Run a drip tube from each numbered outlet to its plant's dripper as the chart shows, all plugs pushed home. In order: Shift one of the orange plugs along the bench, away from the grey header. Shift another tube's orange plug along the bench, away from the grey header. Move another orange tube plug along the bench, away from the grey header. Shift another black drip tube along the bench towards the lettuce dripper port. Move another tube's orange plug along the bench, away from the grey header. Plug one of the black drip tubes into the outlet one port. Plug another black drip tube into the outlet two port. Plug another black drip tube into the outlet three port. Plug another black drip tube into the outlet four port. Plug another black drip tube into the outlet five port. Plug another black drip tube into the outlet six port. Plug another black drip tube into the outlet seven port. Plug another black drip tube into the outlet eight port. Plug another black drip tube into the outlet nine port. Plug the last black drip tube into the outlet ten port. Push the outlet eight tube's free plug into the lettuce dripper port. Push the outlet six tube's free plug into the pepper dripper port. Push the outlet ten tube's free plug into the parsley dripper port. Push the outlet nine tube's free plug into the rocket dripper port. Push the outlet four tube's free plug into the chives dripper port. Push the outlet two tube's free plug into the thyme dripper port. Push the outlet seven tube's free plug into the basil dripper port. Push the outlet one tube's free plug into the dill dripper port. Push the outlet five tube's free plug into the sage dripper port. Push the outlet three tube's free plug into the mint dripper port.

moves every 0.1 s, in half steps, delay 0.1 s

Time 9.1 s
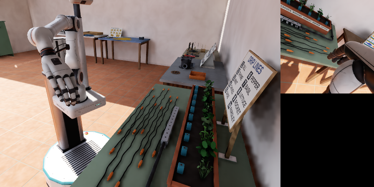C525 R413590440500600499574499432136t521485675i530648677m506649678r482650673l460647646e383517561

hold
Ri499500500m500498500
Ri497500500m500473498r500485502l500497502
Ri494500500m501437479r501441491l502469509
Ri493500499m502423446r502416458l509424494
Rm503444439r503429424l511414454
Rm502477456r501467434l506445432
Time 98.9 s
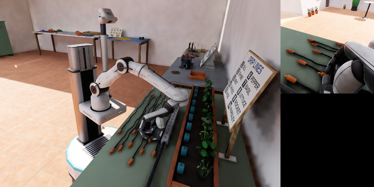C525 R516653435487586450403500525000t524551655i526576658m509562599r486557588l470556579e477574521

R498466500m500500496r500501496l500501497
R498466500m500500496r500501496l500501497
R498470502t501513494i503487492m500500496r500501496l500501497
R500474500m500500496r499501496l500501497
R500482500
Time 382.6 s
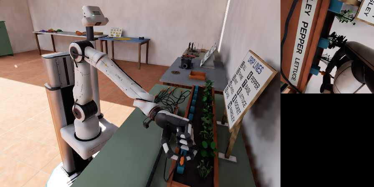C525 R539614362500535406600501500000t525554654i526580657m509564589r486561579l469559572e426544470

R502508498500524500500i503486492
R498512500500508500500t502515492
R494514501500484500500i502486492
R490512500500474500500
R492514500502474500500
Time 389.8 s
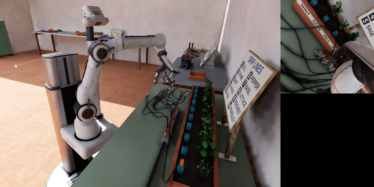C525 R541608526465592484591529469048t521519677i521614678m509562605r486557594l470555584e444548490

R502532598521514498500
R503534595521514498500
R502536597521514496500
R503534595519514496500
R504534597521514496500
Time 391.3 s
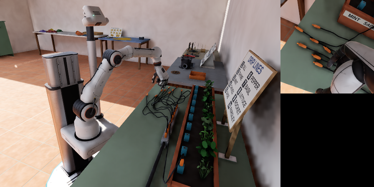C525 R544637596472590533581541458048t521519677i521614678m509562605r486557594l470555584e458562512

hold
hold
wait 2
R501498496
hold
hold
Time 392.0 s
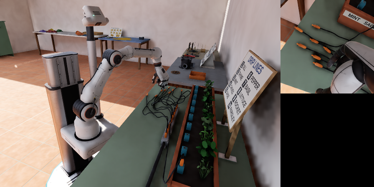C525 R544637596472590534581541458048t521519677i521614678m509562605r486557594l470555584e458561512

hold
R506504511500498500500
R512512523500494500500
R510522520
R506522511
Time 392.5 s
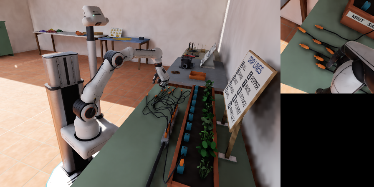C525 R546639599471590533582541460048t521519677i521614678m509562605r486557594l470555584e460564514

R502518511
R503512513
R503510515
R501506515
R491504514
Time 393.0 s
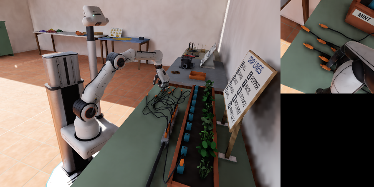C525 R547643604471590533582541460048t521519677i521614678m509562605r486557594l470555584e462568518

R483504515
R476500516
R475498513
R475498511
R477496512
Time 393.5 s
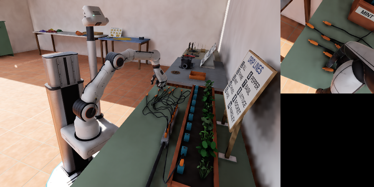C525 R542644607472590533582541460048t521519677i521614678m509562605r486557594l470555584e460567519

R489490506
R500484498
R505474495
R505468495
R501476496
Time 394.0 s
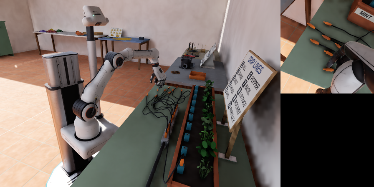C525 R540640609472590533582541460048t521519677i521614678m509562605r486557594l470555584e459567519

hold
hold
hold
hold
hold
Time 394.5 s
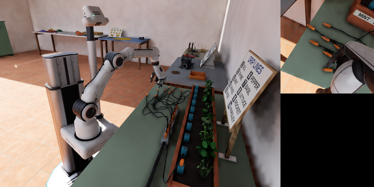C525 R540638608471590533582541460048t521519677i521614678m509562605r486557594l470555584e459567519

R500498498
hold
hold
hold
hold
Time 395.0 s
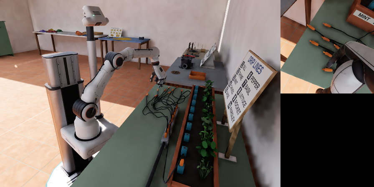C525 R541638608471590533582541460048t521519677i521614678m509562605r486557594l470555584e459567519

R506498491500500492500t500502499i500496494
R512498482501502486500t501507492i501490484
R520496473502504480500t501511483i502488480
R525498466503504474500t501508483i502490485
R528500465502504470500t500502491i502490494
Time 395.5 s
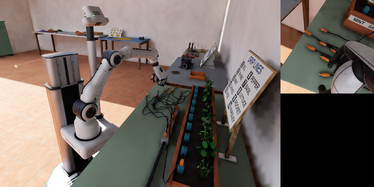C525 R546638604485593535586529459030t523530662i523600658m509562605r486557594l470555584e455561514

R530504461503504468500t501505493i501490499
R530510461503504466500t501510495i501488500
R530514461503504468500t502511496i501495500
R525522468502502472500t501508499i501495500
R521530476503502476500t500507500
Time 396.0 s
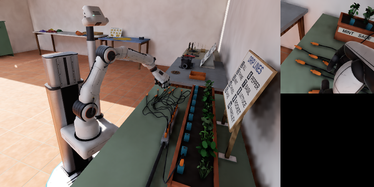C525 R555641595510592537590507457014t524540655i525588657m509562605r486557594l470555584e449555508

R512534490t500497499i500498499
R504532501501500494500t501502498i501494497m500500498r500500498l500501498
R502520502t501502500i500499500m500500501r500500501l500500501
R500506498t500506501i500501501r500500501l500500501
Rt500501501i500502501r500500501
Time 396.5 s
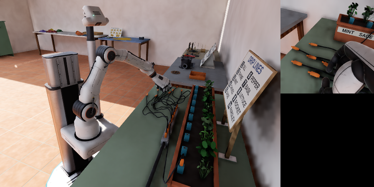C525 R558648594518590539590500457007t525544654i526584656m509562605r486557593l469555584e449555508

Rt500505498i500495498m500500497r500501497l501501498
R500498502t500502500i499500500m499500500r500500499l501500500
R505504513500502500500t500503499i500498499m500500499l501500499
R511510525500504500500t500500501i500503501m500500502r500500502l500500501
R514514531498504500500i500502501m500500501r500500501l500500501
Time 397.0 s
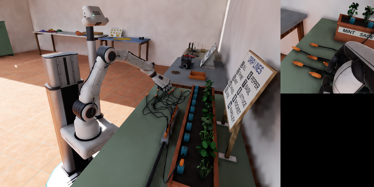C525 R559650596519591538590500456003t525548654i526583656m509562605r486557593l470556584e451557510

R514512531
R510512522500502500500
R506514511
R502514502
R498514500
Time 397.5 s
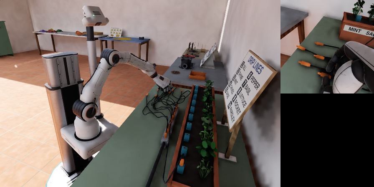C525 R562654602519591537589500455004t525548654i526585657m509562606r486557594l470555585e454562516

R498508498
hold
hold
Rt500503500i500498500
Rt500505500i500496500
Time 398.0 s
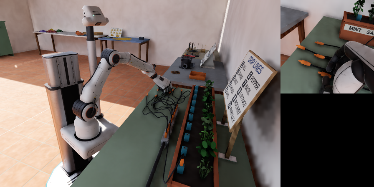C525 R562654602520591537589499455004t525548654i526585656m509562606r486557594l470555585e454562516

hold
Rt499504500i499501500
hold
Rt500503500
Rt500503500
